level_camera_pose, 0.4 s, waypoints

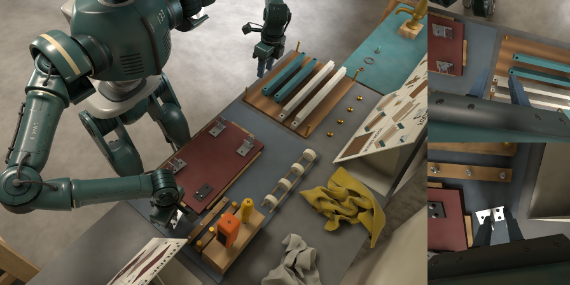R -103 922 392, 1 100 0, -39 1 -92, 28. L 190 766 860, -1 100 -1, 65 2 76, 40. Base. Camera 963, 2 81 59, 100 -2 0
R474731348501600500461501408028 L548692465499600499565502576040 B500500500

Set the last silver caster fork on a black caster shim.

R477724352500600500461500408019 L548691465499600500565500576040
